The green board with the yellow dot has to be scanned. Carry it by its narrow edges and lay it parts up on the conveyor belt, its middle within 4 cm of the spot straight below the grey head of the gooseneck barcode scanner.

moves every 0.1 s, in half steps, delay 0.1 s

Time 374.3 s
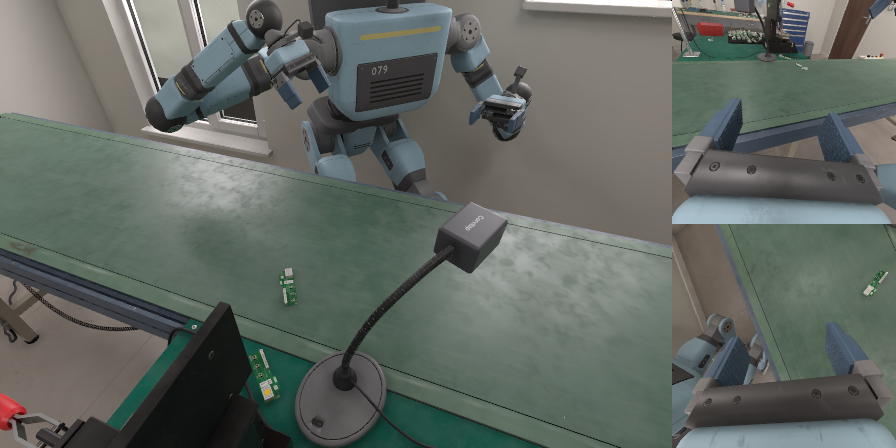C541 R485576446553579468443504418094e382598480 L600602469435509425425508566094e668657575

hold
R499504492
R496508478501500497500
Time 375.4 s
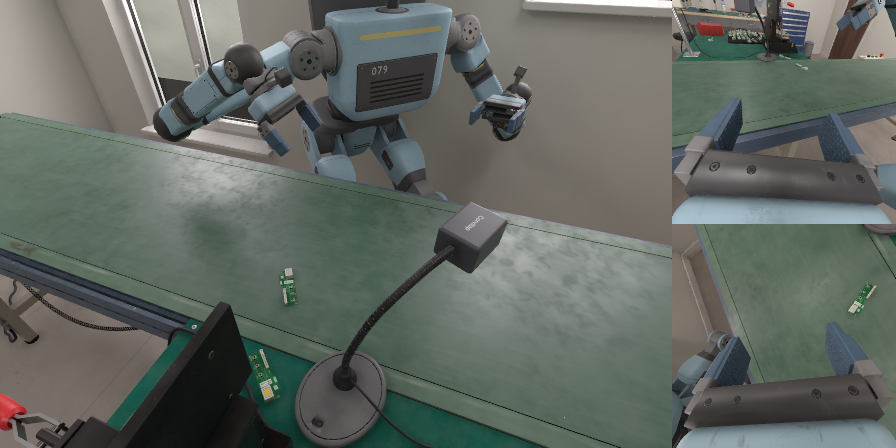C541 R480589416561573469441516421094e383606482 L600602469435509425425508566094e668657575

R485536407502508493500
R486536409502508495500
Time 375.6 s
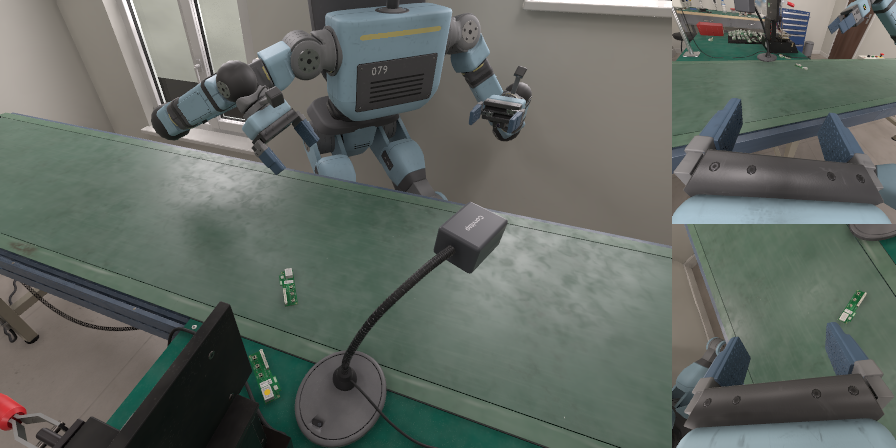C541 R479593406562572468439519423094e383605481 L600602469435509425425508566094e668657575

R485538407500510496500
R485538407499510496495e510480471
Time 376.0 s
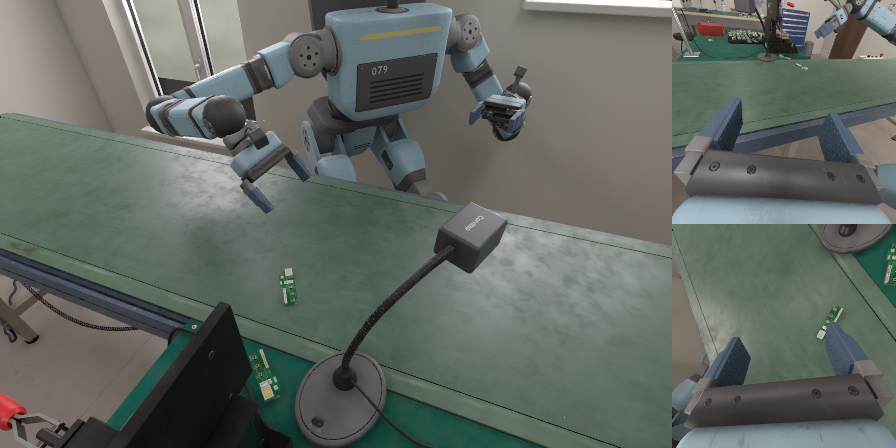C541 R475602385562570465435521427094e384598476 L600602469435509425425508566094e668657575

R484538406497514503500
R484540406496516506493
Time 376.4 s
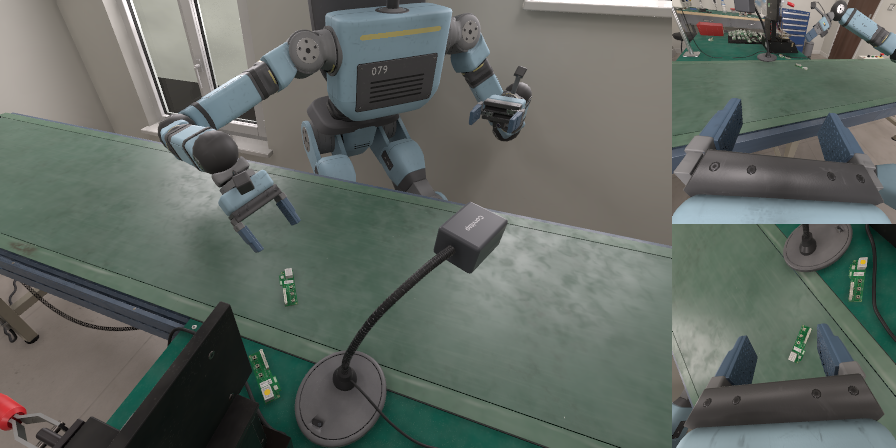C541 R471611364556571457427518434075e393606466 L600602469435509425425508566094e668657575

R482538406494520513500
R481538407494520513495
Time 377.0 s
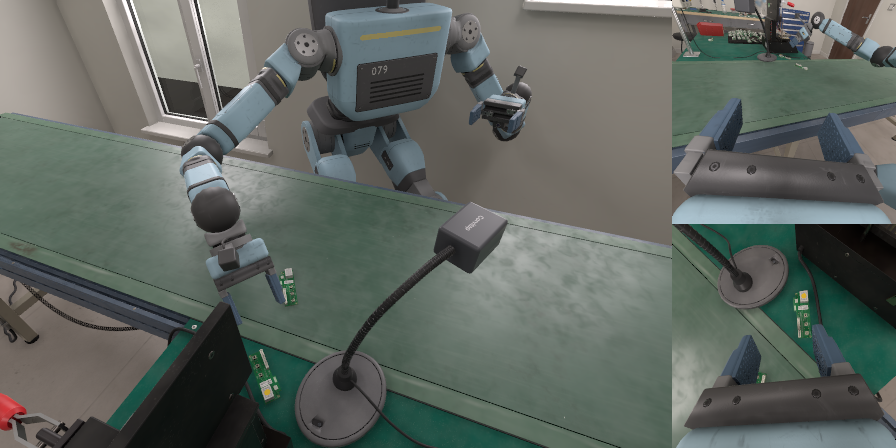C541 R466625334536574444414504449065e411614451 L600602469435509425425508566094e668657575

R507540455498508505500
R507528472
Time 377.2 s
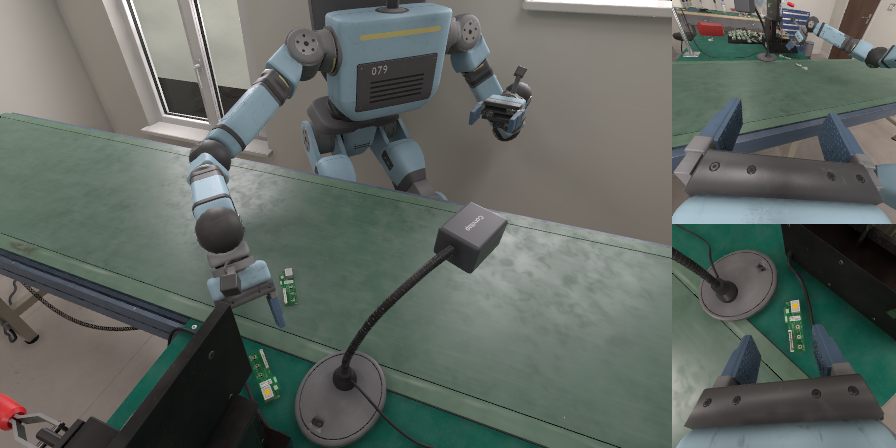C541 R467631327533575442412501452065e417616447 L600602469435509425425508566094e668657575

R503516486
R502504495
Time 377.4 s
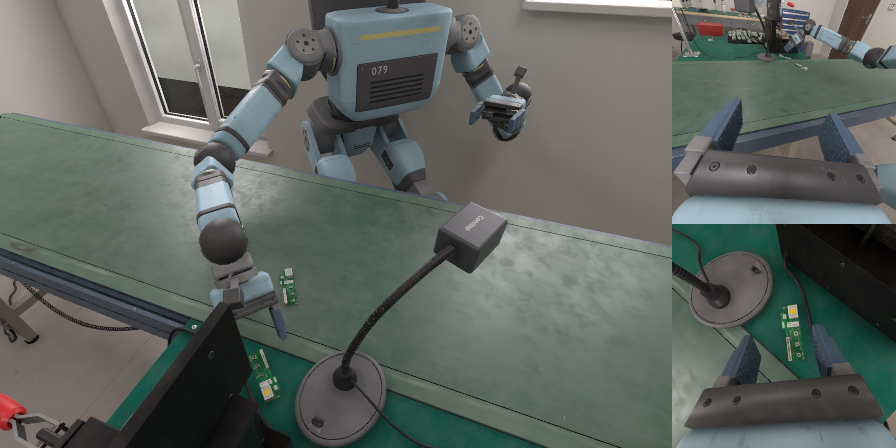C541 R467634325531575442412500453065e420617445 L600602469435509425425508566094e668657575

hold
hold
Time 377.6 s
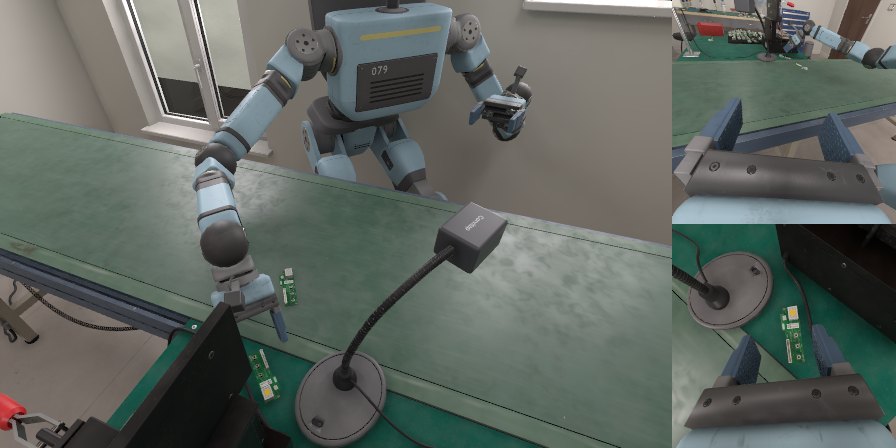C541 R468634325531575441412500453065e421617445 L600602469435509425425508566094e668657575

R499500498498500501473
R500508489
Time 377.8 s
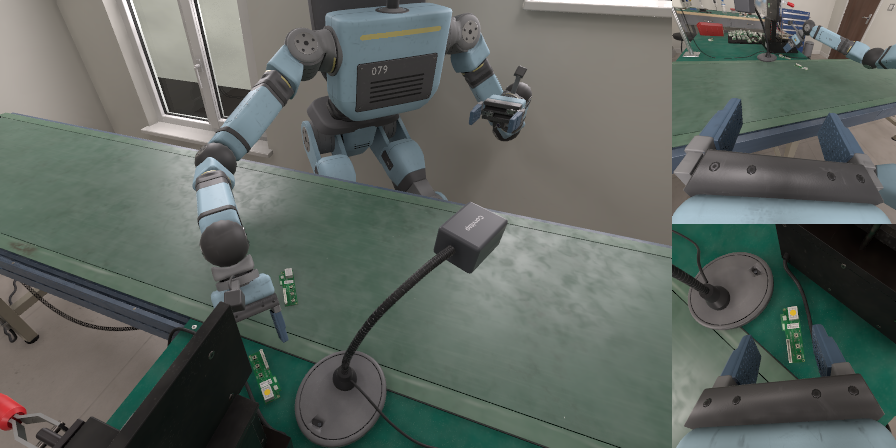C541 R468634325531575441412500453065e421617445 L600602469435509425425508566094e668657575

R501518480500502500468
R502532471499504498500
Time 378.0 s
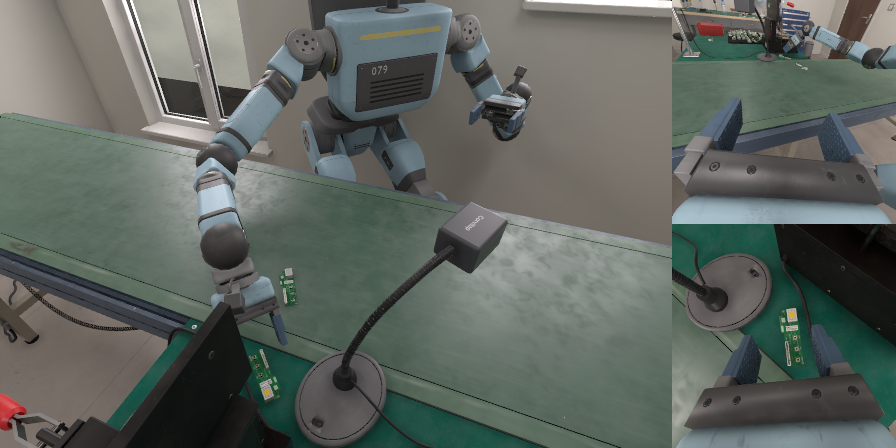C541 R468635323531574441412500453053e422617445 L600602469435509425425508566094e668657575

R503540469
R504538477
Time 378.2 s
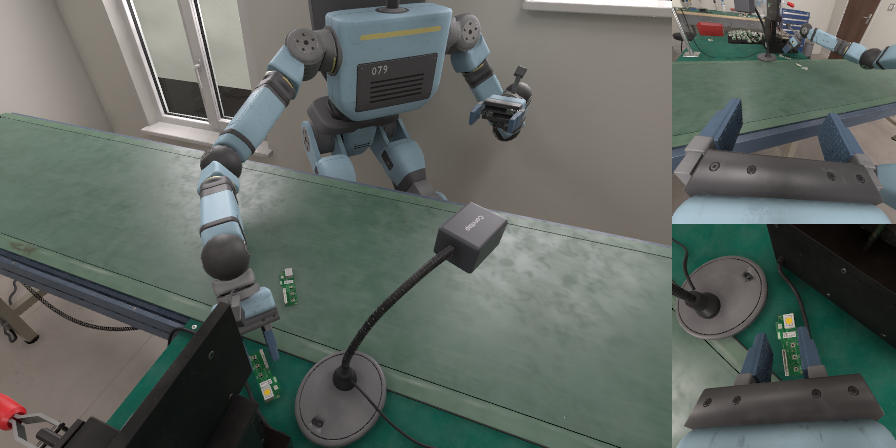C541 R468639320531574440411500454033e425618443 L600602469435509425425508566094e668657575

R504530488
R500524496
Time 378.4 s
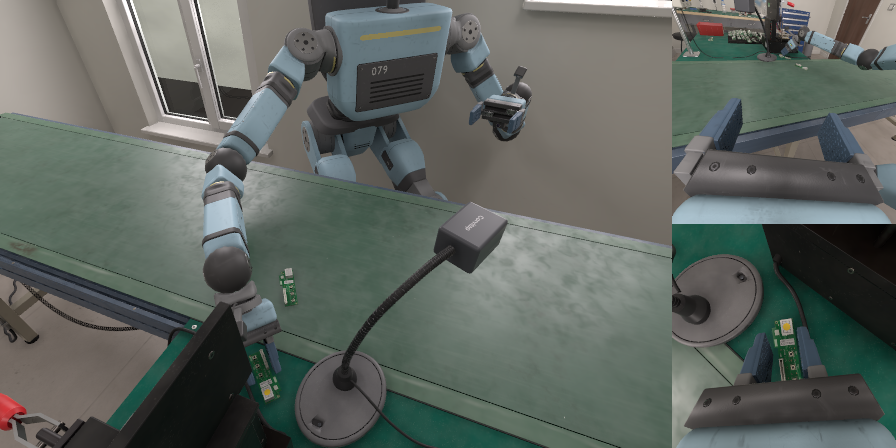C541 R468643318531574440411500454033e428619442 L600602469435509425425508566094e668657575

R501520497
hold
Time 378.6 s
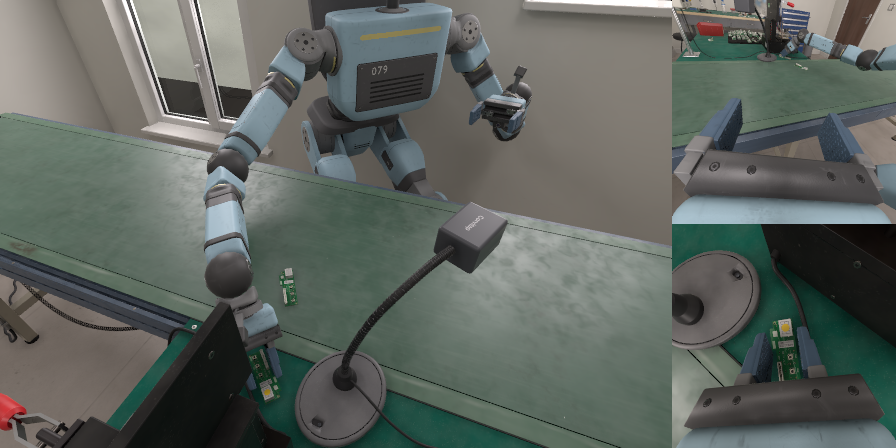C541 R468646317531574440411500454033e429619441 L600602469435509425425508566094e668657575

R500502500
R501498502500500500487
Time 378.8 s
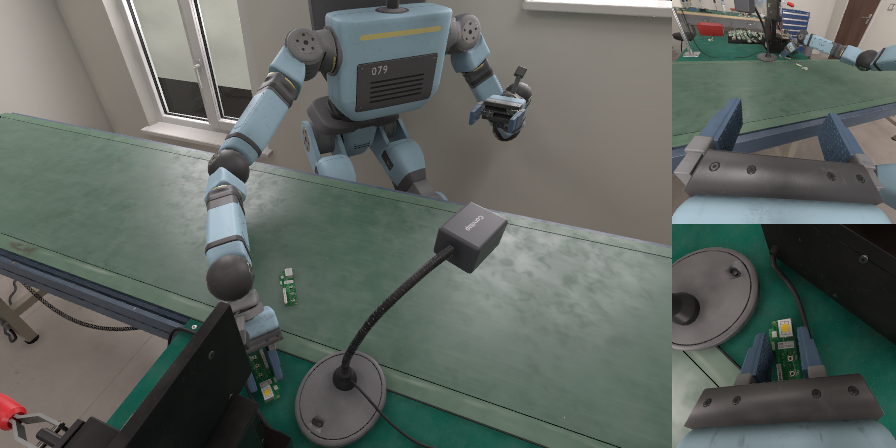C541 R469646317531574440411500454033e429620441 L600602469435509425425508566094e668657575

R500500500
hold
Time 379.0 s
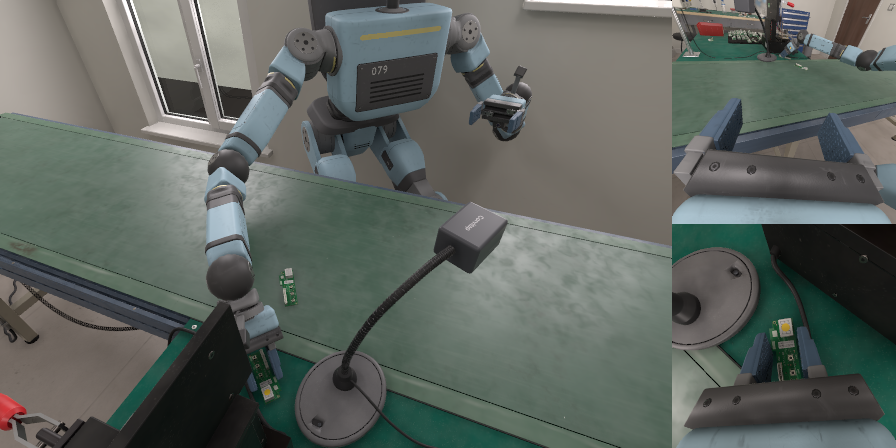C541 R469646317531574440411500454032e429620441 L600602469435509425425508566094e668657575

R500500500
R500498500
R500486500500500500492
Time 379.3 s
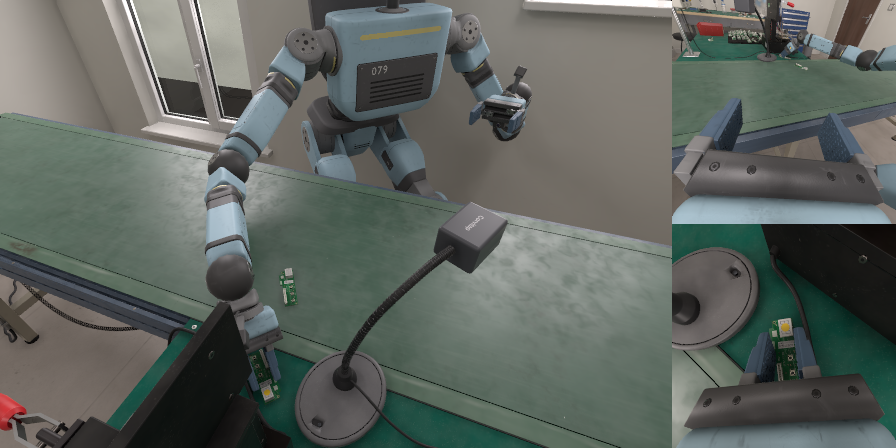C541 R469646317531574440411500454026e429620441 L600602469435509425425508566094e668657575

R499472503
R498458507
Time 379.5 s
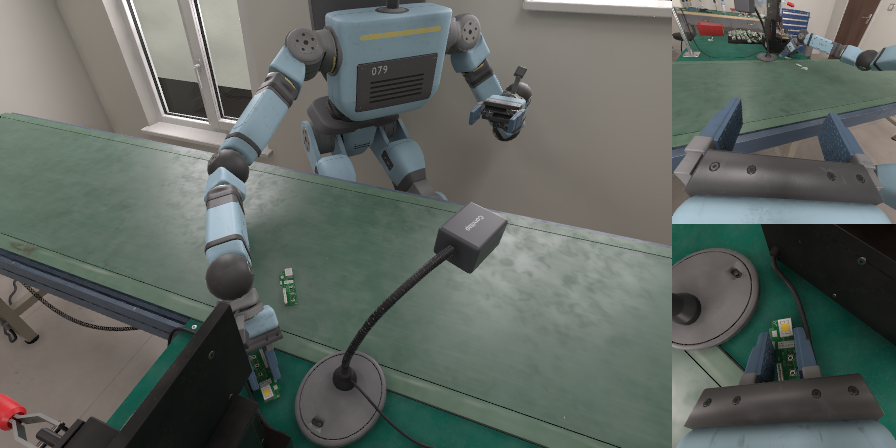C541 R469645317531574440411500454026e429619441 L600602469435509425425508566094e668657575

R495452510e488492502
R495458508
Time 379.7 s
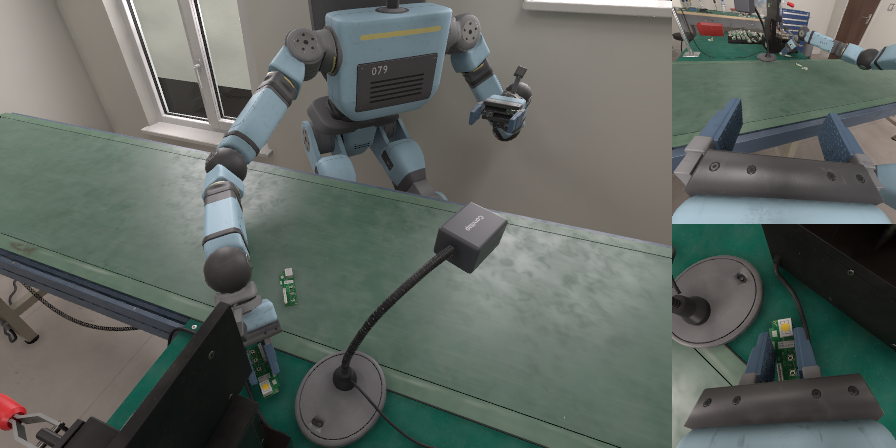C541 R468641318531574440411500454026e428618441 L600602469435509425425508566094e668657575

R496472508
R497486503
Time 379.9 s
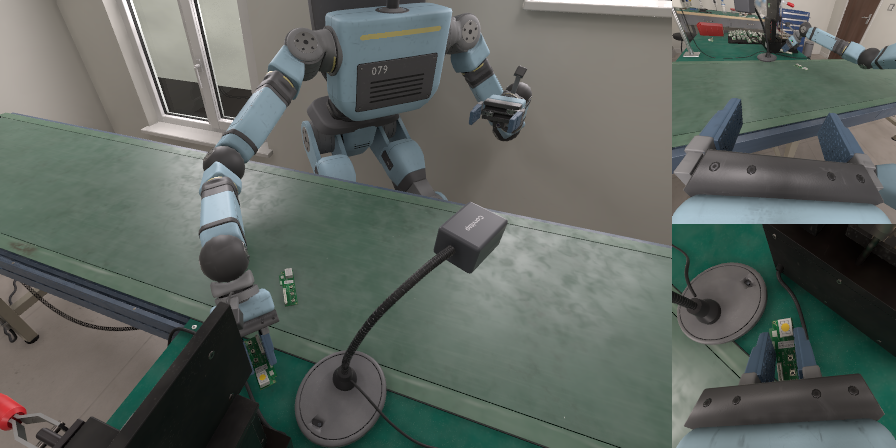C541 R468636319531574440411500454026e427617442 L600602469435509425425508566094e668657575

hold
hold
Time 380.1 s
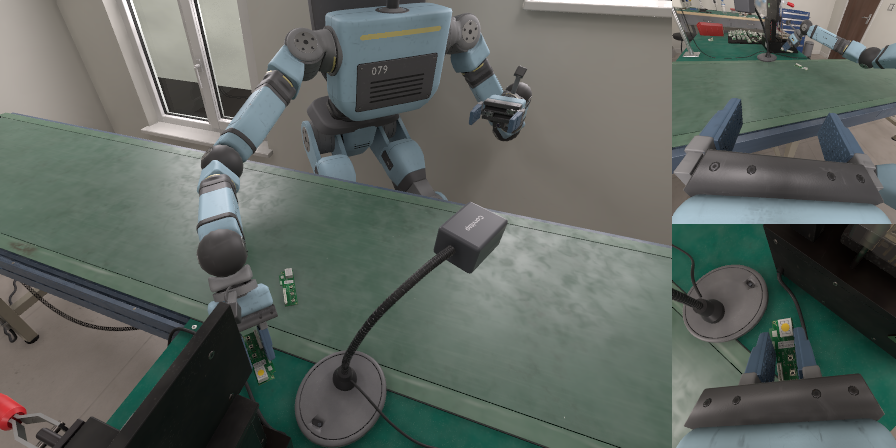C541 R467634319531574440411500454026e426617442 L600602469435509425425508566094e668657575

hold
R512498510500506500500
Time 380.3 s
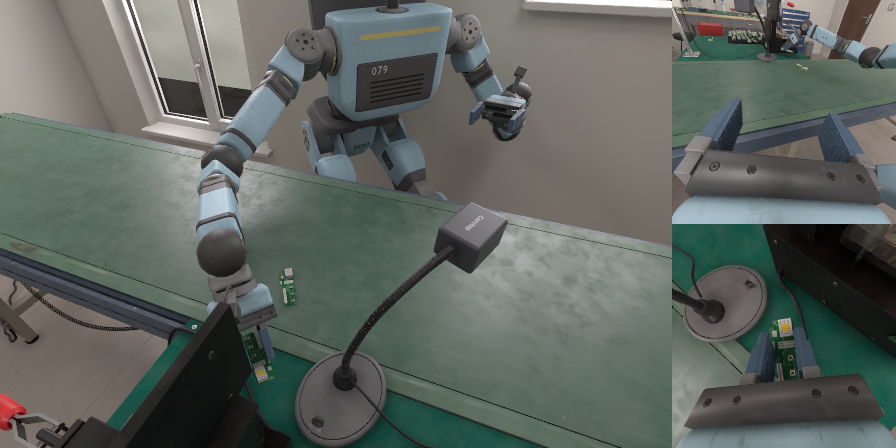C541 R467634319531574440411500454026e426617442 L600602469435509425425508566094e668657575

R527496520500510500500
R544494533500516500500
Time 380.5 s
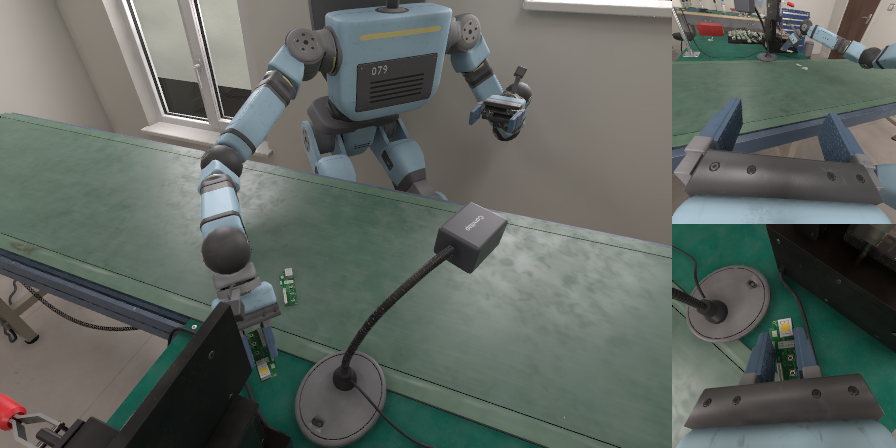C541 R469634321529574439410500457026e425617442 L600602469435509425425508566094e668657575

R560494542500522500500
R572494550501526502500
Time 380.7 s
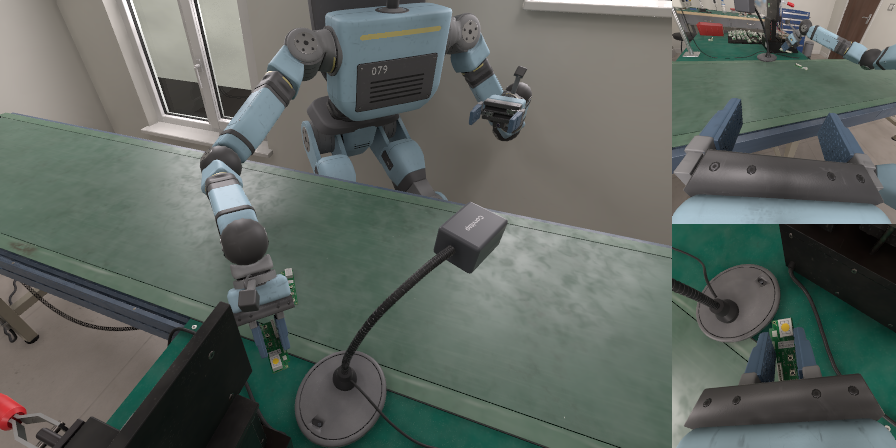C541 R475633325525574437407500463026e424618443 L600602469435509425425508566094e668657575

R580494554500528500500
R586494554500528500500
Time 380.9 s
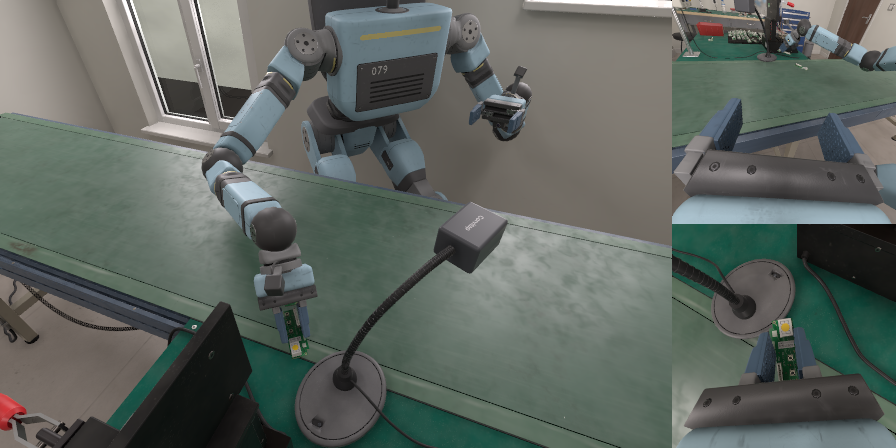C541 R483632331518574435404500473026e425620444 L600602469435509425425508566094e668657575

R589496550502526499500
R589498546502526499500
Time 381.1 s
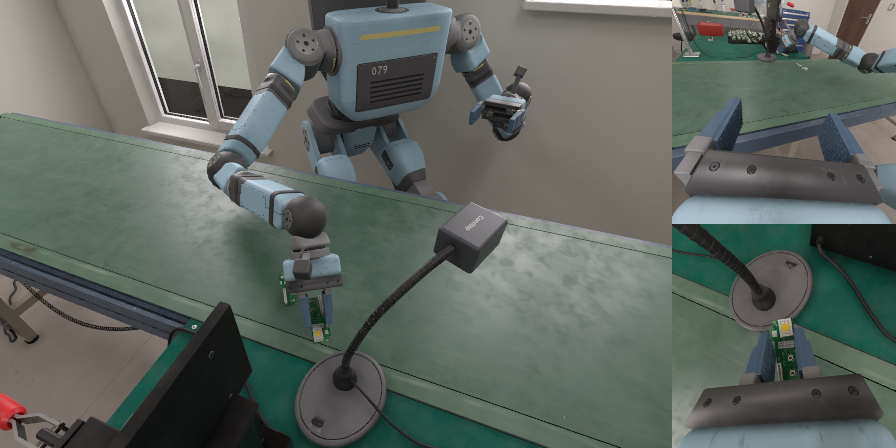C541 R493632337511574433401500484026e427623444 L600602469435509425425508566094e668657575

R591500543500526500500
R593502534500524500500e561502473
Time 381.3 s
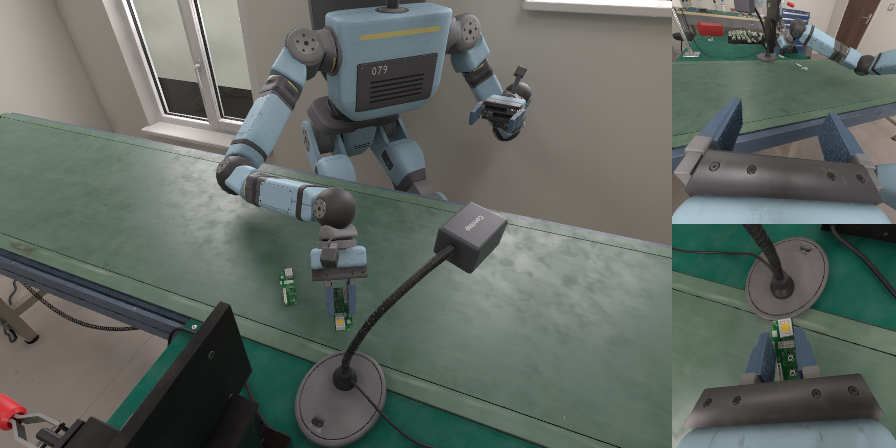C541 R503631342504574433400500494026e433625443 L600602469435509425425508566094e668657575

R599504525500522500500e556474462
R599510508500518500500e558456455
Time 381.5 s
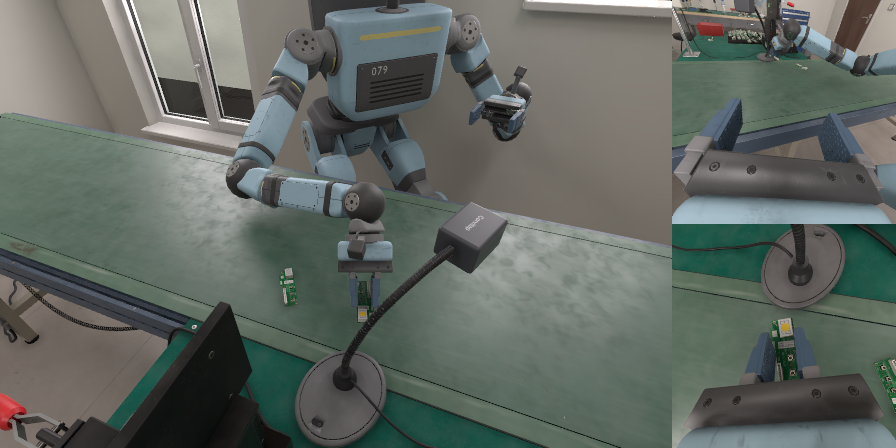C541 R514632345498574433400500503026e440626440 L600602469435509425425508566094e668657575

R598516494502512499500e566450454
R595522480502508499500e572448458
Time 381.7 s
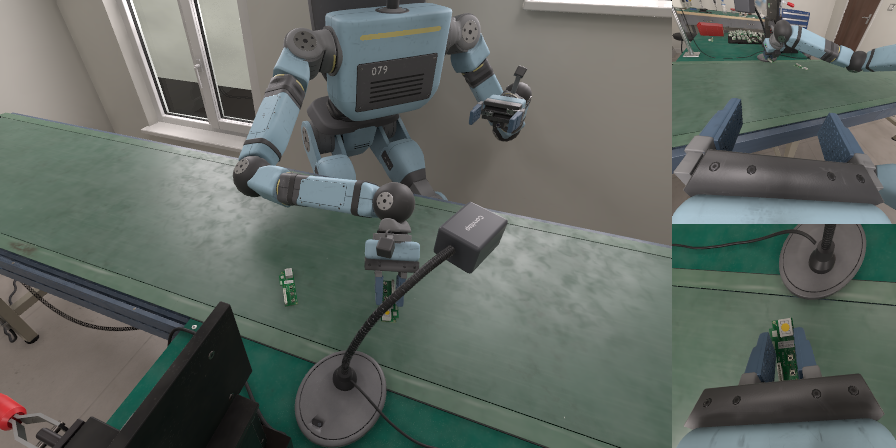C541 R525633346493574433400500510026e446621435 L600602469435509425425508566094e668657575

R590524473500504500500e574448464
R575526472500502500500e568452471
